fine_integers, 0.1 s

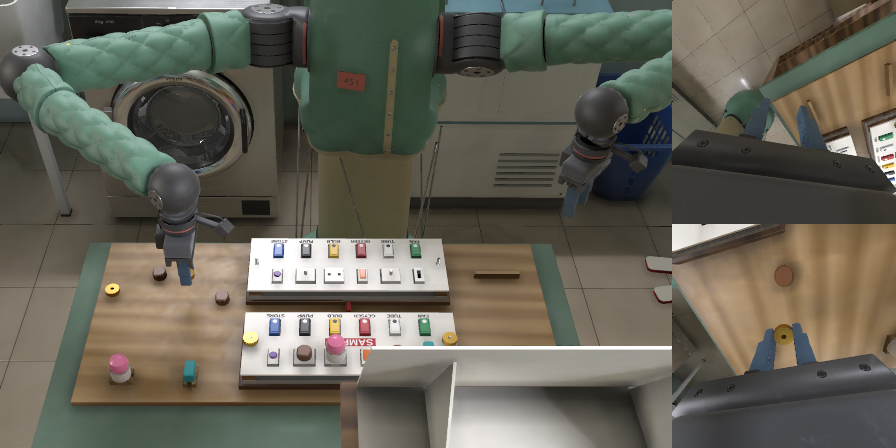R 717 -326 74, 0 0 -100, 100 7 0, 24. L 586 395 179, 0 0 -100, 80 -61 0, 38. Base. Camera 1801 -3 1232, -73 -3 -68, -6 100 2
71654,-32572,7365,21365,23017,40,2444,58577,39520,17940,28126,13925,14,3843,0,0,0

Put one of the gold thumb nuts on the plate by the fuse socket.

70910,-28321,9451,21365,23033,2,1603,58556,39547,17917,28121,13924,6,3843,-1,2,3
